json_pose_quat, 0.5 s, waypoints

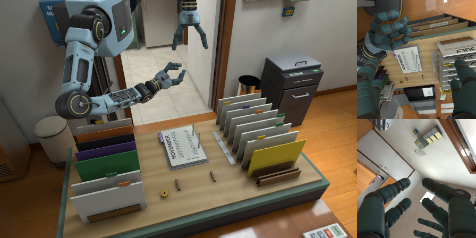R 367 -31 232, 62 78 13, -64 40 66, 17, tips 19 -17 131, 19 16 131, -19 16 131, -19 -16 131. L 418 -71 372, 5 -22 -97, 97 23 0, 112, tips 19 66 131, 19 -66 131, -19 -66 131, -19 66 131. Base. Camera 534 -999 768, -14 75 -65, 99 17 -2
{"right": {"position": [0.367, -0.031, 0.232], "rotation": [0.516, -0.057, 0.658, 0.545], "gripper": 0.017, "thumb": [0.019, -0.017, 0.131], "index": [0.019, 0.016, 0.131], "middle": [-0.019, 0.016, 0.131], "ring": [-0.019, -0.016, 0.131]}, "left": {"position": [0.418, -0.071, 0.372], "rotation": [0.091, 0.617, 0.779, -0.072], "gripper": 0.112, "thumb": [0.019, 0.066, 0.131], "index": [0.019, -0.066, 0.131], "middle": [-0.019, -0.066, 0.131], "ring": [-0.019, 0.066, 0.131]}, "base": [0.000, 0.000, 0.000]}

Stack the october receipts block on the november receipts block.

{"right": {"position": [0.460, -0.070, 0.211], "rotation": [0.512, -0.162, 0.766, 0.352], "thumb": [0.019, -0.017, 0.130], "ring": [-0.019, -0.017, 0.131]}, "left": {"rotation": [0.091, 0.617, 0.778, -0.073]}}
